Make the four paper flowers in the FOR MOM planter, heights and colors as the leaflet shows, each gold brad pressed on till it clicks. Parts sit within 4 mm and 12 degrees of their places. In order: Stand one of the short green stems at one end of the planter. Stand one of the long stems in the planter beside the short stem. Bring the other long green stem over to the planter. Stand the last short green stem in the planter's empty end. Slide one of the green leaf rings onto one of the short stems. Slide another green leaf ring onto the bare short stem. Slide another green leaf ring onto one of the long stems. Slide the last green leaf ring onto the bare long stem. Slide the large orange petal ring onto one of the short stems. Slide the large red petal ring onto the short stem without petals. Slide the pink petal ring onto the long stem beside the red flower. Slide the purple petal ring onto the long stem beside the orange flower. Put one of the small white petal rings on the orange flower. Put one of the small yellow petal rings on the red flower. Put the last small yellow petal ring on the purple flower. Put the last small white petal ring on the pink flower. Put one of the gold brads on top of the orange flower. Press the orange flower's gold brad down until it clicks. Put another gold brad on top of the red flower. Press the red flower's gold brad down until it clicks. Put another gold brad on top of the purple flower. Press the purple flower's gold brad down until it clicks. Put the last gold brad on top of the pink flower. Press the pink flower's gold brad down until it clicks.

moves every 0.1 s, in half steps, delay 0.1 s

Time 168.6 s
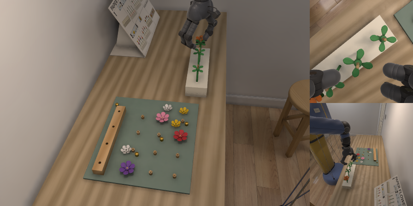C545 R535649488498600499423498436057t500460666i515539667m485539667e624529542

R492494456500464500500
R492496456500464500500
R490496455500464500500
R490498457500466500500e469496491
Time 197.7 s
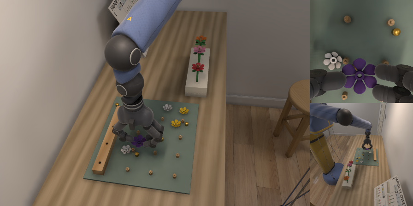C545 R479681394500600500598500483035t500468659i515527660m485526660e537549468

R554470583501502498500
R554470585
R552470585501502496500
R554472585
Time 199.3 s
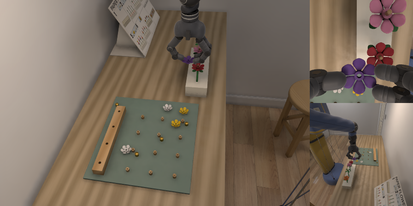C545 R526656472502600501597499477035t500469659i515526660m485526660e597525531

R552472583501502498500e586482534
R554478583
R553484581
R543494565
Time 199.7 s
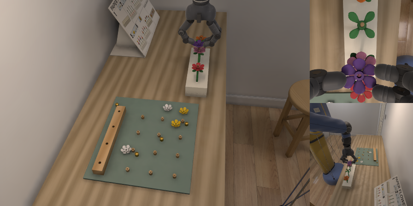C545 R538651491503600501597498476035t500469659i515526660m485526660e617520539

R530502545
R517504526
R509504513
hold
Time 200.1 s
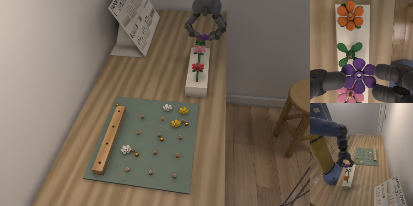C545 R544651500503600501597498476034t500469659i515526660m485526660e629521542

hold
hold
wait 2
R499496502
R496496505
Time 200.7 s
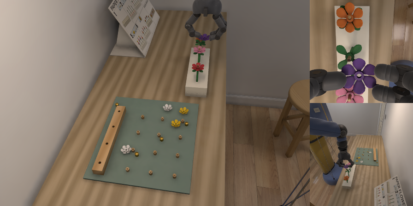C545 R544652501503600502597497476034t500469659i515526660m485526660e629522543

R496498507502500501500
R496498507
R496498505
R496498505
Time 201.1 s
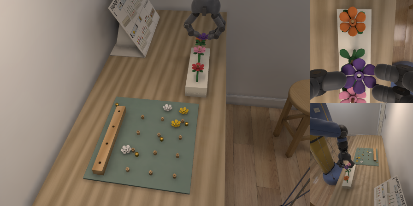C545 R543652503503600502597498476034t500469659i515526660m485526660e629522543

R496498505502502499500
R496498505
R496500505e494496498
R498500506
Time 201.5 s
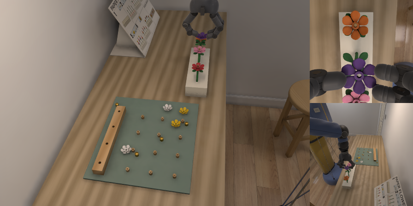C545 R542652505503600503597497476034t500469659i515526660m485526660e628522542

R497500503
R499502502
R500504500
R501506498
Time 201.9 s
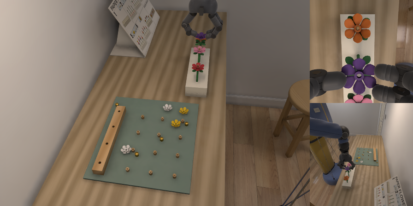C545 R541653506504600503597497476034t500469659i515526660m485526660e627521542

R501506498
R501506496
R501506496
R501508498
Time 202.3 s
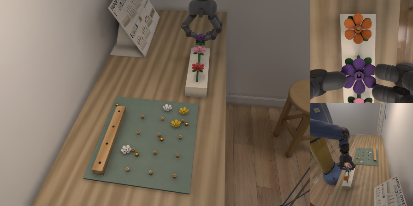C545 R541655506504600503597497475034t500469659i515526660m485526660e626522542

R501508498
R501506496
R501506496
R503506497
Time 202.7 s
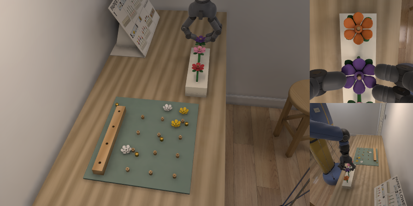C545 R541658507504600503597497475034t500469659i515526660m485526660e626523542

hold
R501498496
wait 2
Rt500504499m500498500
Rt500502499i500500499m500501500
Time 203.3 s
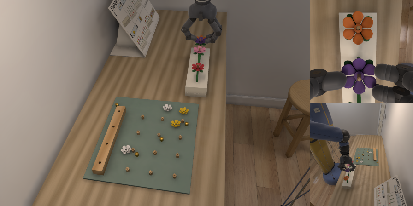C545 R541659506504600503597497475034t500469659i515526660m485526660e626524542

Rt500498500i500505500m500505501
Rt500495499i500508499m500508500
Ri500508500m500508500
Ri500505500
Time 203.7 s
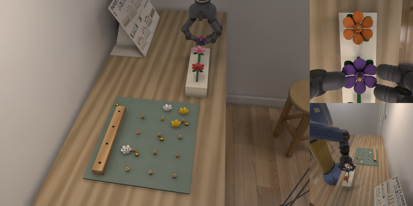C545 R541659506504600503597497475040t500467659i515530660m485529660e626524542

R501494496t500499500
R496478486
R488464469500498500500
R476466441500492500500
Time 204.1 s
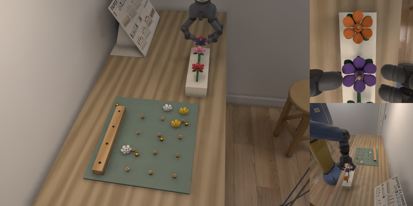C545 R541657505503600503597497476048t500464658i515535660m485535660e626523542

R465478414500488500500e439492482
R459492402500484500500e422492474
R457500401499482502500e419502469
R459508402498480501500e422508468
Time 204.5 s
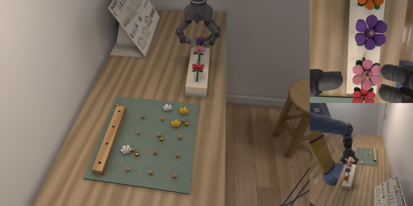C545 R533653489503600503599498484048t500464658i515535660m485535660e613521538

R460514402498478501500
R459522406498478501500
R459532408498476501500
R459542415497476503500e427530457
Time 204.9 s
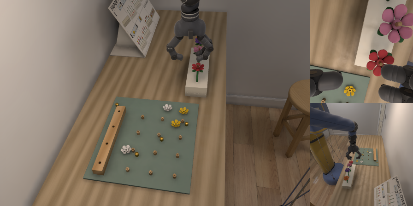C545 R525656470502600503600498498048t500464658i515535660m485535660e594523529

R457554422497478503500
R455566434498480501500
R455574449498482501500
R453582463497486503500
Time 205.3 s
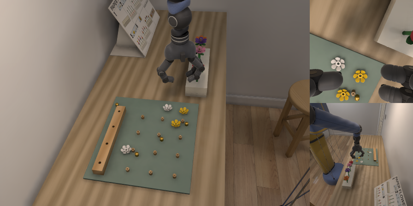C545 R514669451501600501598499518048t500464658i515535660m485535660e577531518

R456580474499490504500e461556463
R463566483499494502500e468546467
R474546490e483536480
R485528493e491520489
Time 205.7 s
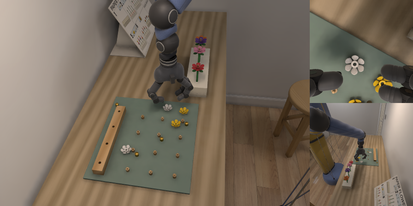C545 R504687445501600500596499526048t500464658i515535660m485535660e567543509

R492514498
hold
R501500496499500502500
hold
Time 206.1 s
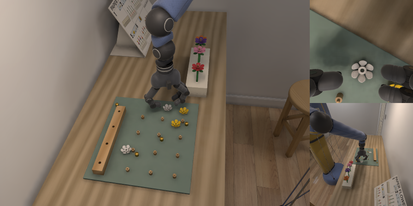C545 R501691444501600500597499526048t500464658i515535660m485535660e565545507

hold
R504508499t500504500i500496500m500496500
R506520500i500495500m500495500
R504522499t500504500i500495500m500495500
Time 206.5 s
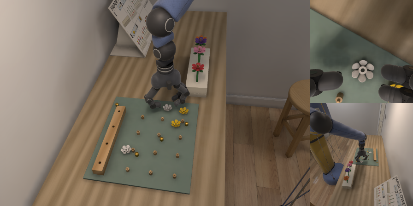C545 R502692444500600500596500526047t500465658i515534660m485534660e565546507

R502516499t500506500i500495500m500495500
R501508498i500495500m500495500
R501502498t500504500i500495500m500495500
Rt500503500i500495500m500495500
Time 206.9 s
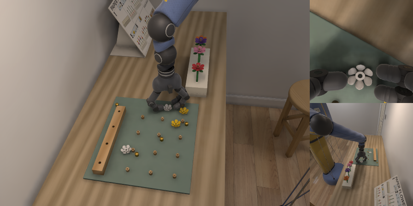C545 R502697444500600500596500526036t500470658i515528660m485529660e565549507

Ri500495500m500495500
Rt500503500i500495500m500495500
Rt500503500i500495500m500495500
Rt500504500i500495500m500495500
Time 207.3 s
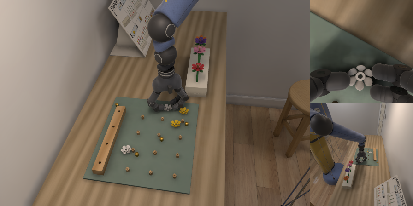C545 R502697444500600500596500526025t500474659i515522660m485522660e565549507

Rt500500499i500499500m500500501
Rt500502498i500499499m500499499
hold
R501492498t500503499i500497499m500498499
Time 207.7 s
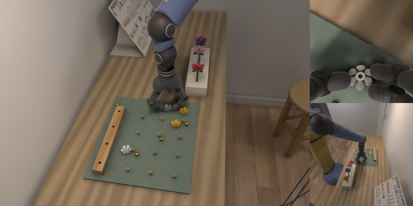C545 R502697444500600500596500526023t500475659i515520660m485520660e565549507

R501482496
R501472496
R501468498
R501478498
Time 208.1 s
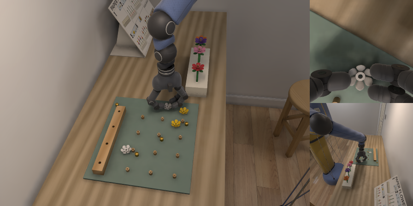C545 R502694444500600500596500526022t500475659i515520660m485520660e566547507

hold
hold
R505484518
R511466541
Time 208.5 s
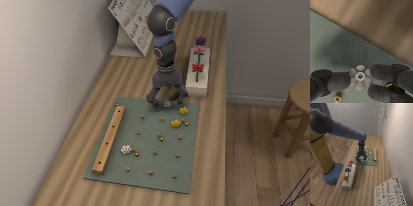C545 R502691444500600500596500526022t500475659i515520660m485520660e566546508

R515450563
R517440576500498500500e547452544
R517434582501498498500
R517434582501498498500
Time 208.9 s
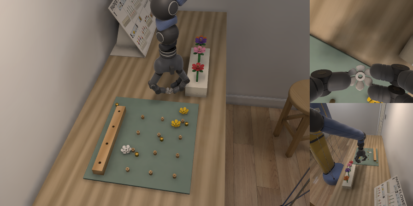C545 R505682458500600500596500527022t500475659i515520660m485520660e575538516

R519436581501498498500
R521436582501498498500
R521436584501498496500
R525436583501498496500e552458528
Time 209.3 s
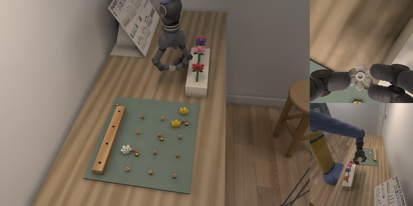C545 R509668477500600500596500528022t500475659i515520660m485520660e588528526

R533440583e556460527
R542446582502498499500
R556458577
R567470575501498498500
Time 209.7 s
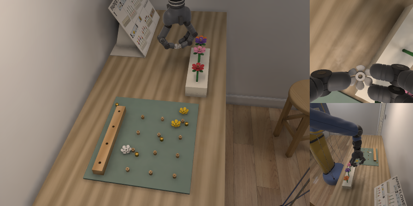C545 R516655496501600501595498530022t500475659i515520660m485520660e603519533

R577486569501498496500
R583498565e582502527
R585512559501498498500e579506522
R581522551
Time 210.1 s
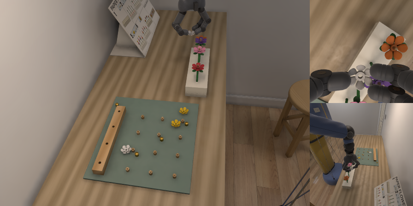C545 R533652512503600501595497531022t500475659i515520660m485520660e623517541

R560528537e558532515
R537530522e538538512
R518526510e511534503
R506516502
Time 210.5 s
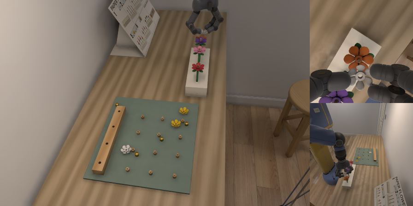C545 R546658522503600500595497532022t500475659i515520660m485520660e636522544

R501506496
hold
R503496497
R502496499
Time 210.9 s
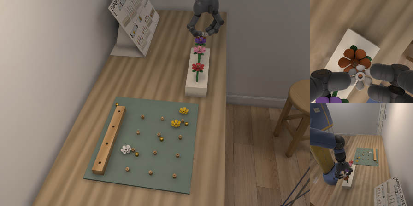C545 R547661522503600501595497532022t500475659i515520660m485520660e637524544

hold
R496498499
R492498500502500499500
R491498502
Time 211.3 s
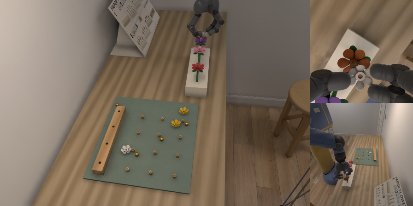C545 R547661523503600501595497532022t500475659i515520660m485520660e637524544

R493498502
R495498503
R496498501500498500500
R496500499
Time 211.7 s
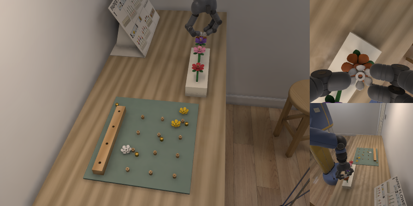C545 R545661524504600502595496532022t500475659i515520660m485520660e634525544

R496502499
R498504499
R501506498
R501508496502500501500
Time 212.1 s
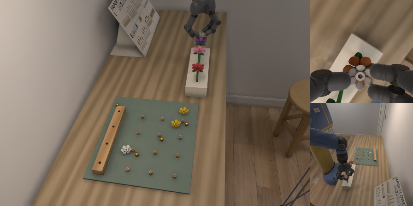C545 R544662524504600502594496533022t500475659i515520660m485520660e633525544

R501506496
R501506498
R501506498
R501506496
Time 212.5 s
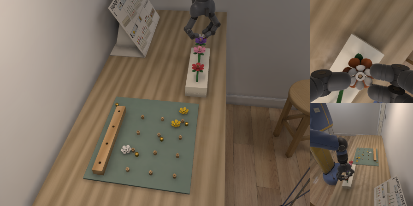C545 R544665524504600502594496533022t500475659i515520660m485520660e632526544

R503506497
hold
R501496496
hold
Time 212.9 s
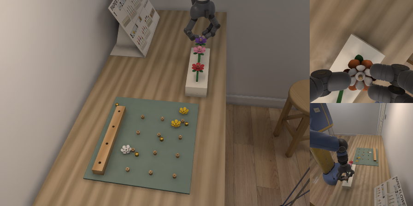C545 R544666524504600502594496533022t500475659i515520660m485520660e632527543

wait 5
Rt500501500i500499500m500499500
Rt500499500i500501500m500501500
Rt500498500i500502500m500502500
Rt500496500i500504500m500504500
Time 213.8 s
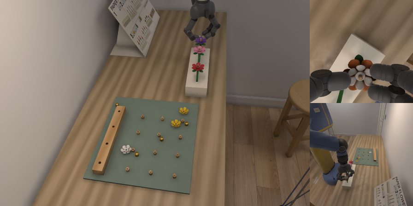C545 R544666524504600502594496533022t500475659i515520660m485520660e632527543

Rt500495500i500507500m500507500
Rt500492500i500511500m500511500
Rt500494500
hold
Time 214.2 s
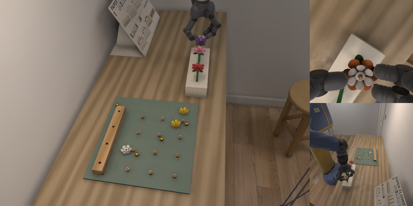C545 R544666524504600502594496533035t500469659i515527660m485527660e632527543

Rt500499500
R501494498
R498478491
R496458480500502500500
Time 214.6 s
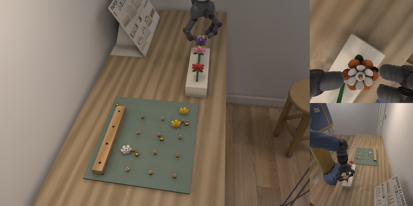C545 R544666524504600502594496533044t500465659i515533660m485532660e632527543

R487448454500506500500
R477446424500510500500
R472458406500514500500e452486488
R468470398500518500500
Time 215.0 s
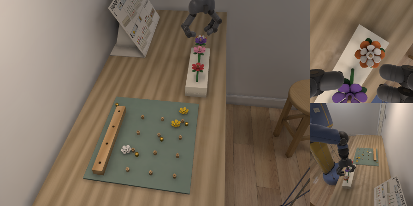C545 R541656514503600502596496528044t500466659i515533660m485532660e630524543

R468482397498520499500
R471492395498520499500
R473500396499522502500e435508478
R475506394499522502500e432508475
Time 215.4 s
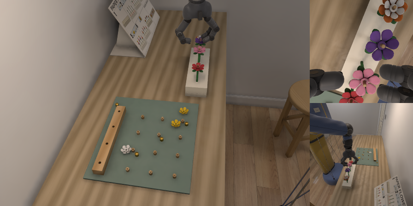C545 R534652492503600501599497514044t500466659i515533660m485532660e616523539

R477516397498522501500
R476532399498524501500
R478550408499524502500
R477560416499522502500e435548466
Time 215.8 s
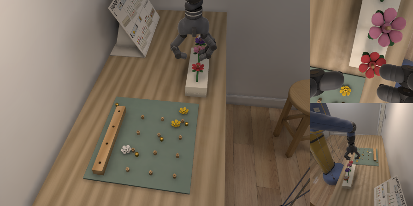C545 R528657469502600500600498495044t500466659i515533660m485532660e600527532

R479570425499520504500e443554466
R480574429499516504500e450562466
R482580434499514502500e449564462
R481580438501512502500e451562460
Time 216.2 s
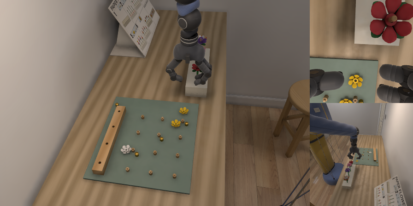C545 R523673452501600500598499480044t500466659i515533660m485532660e585539524

R485568452501508502500e464556466
R490552464e479540479
R494532477
R497516489
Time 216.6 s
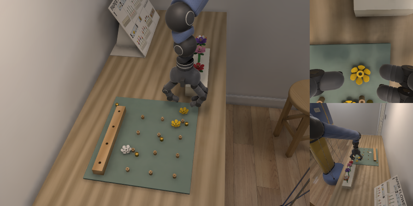C545 R519689441501600500597499474044t500466659i515533660m485532660e575550515

R500504494
R501500496
hold
hold
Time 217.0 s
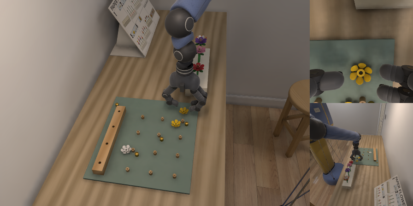C545 R518691440500600500597500474044t500466659i515533660m485532660e574552514

R502510492500506500500i500497500m500497500
R502522488500514500500t500503500i500495500m500495500
R501524490i500495500m500495500
R499518496499504502500t500506500i500495500m500495500
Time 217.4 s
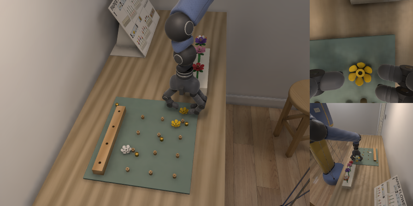C545 R518695439501600500595500468040t500467659i515530660m485529660e574554513

R501510498t500505500i500495500m500495500
Rt500504500i500495500m500495500
Rt500503500i500495500m500495500
Rt500503500i500495500m500495500
